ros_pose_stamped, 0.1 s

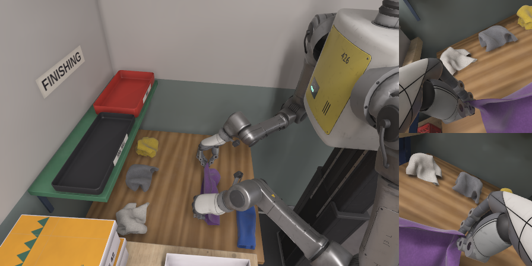R 424 -89 120, 0 21 -98, 100 -3 -1, 0, tips 18 45 132, 24 60 134, 6 60 134, -11 56 131. L 424 134 120, 0 -21 -98, -100 -3 0, 0, tips 18 -46 134, 27 -53 136, 6 -50 135, -11 -52 131. Base. Camera 437 574 885, 3 -75 -66, -100 -8 4
right_pose: {position: {x: 0.4241, y: -0.0887, z: 0.1200}, orientation: {x: -0.714, y: -0.692, z: -0.074, w: 0.077}}
right_gripper: {position: 0.0000}
right_thumb: {thumb_x: 0.0178, thumb_y: 0.0450, thumb_z: 0.1322}
right_index: {index_x: 0.0240, index_y: 0.0604, index_z: 0.1345}
right_middle: {middle_x: 0.0060, middle_y: 0.0601, middle_z: 0.1342}
right_ring: {ring_x: -0.0111, ring_y: 0.0564, ring_z: 0.1313}
left_pose: {position: {x: 0.4238, y: 0.1343, z: 0.1204}, orientation: {x: 0.715, y: -0.691, z: 0.073, w: 0.074}}
left_gripper: {position: 0.0000}
left_thumb: {thumb_x: 0.0178, thumb_y: -0.0461, thumb_z: 0.1345}
left_index: {index_x: 0.0267, index_y: -0.0535, index_z: 0.1355}
left_middle: {middle_x: 0.0064, middle_y: -0.0503, middle_z: 0.1352}
left_ring: {ring_x: -0.0110, ring_y: -0.0517, ring_z: 0.1314}
base: {forward: 0.0000, left: 0.0000, turn_left: 0.000}

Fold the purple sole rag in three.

right_pose: {position: {x: 0.4428, y: -0.0892, z: 0.1071}, orientation: {x: -0.713, y: -0.693, z: -0.056, w: 0.091}}
right_thumb: {thumb_x: 0.0179, thumb_y: 0.0554, thumb_z: 0.1283}
right_index: {index_x: 0.0229, index_y: 0.0524, index_z: 0.1315}
right_middle: {middle_x: 0.0067, middle_y: 0.0577, middle_z: 0.1329}
right_ring: {ring_x: -0.0111, ring_y: 0.0572, ring_z: 0.1313}
left_pose: {position: {x: 0.4427, y: 0.1339, z: 0.1074}, orientation: {x: 0.713, y: -0.693, z: 0.059, w: 0.087}}
left_thumb: {thumb_x: 0.0198, thumb_y: -0.0652, thumb_z: 0.1268}
left_index: {index_x: 0.0225, index_y: -0.0422, index_z: 0.1308}
left_middle: {middle_x: 0.0060, middle_y: -0.0459, middle_z: 0.1328}
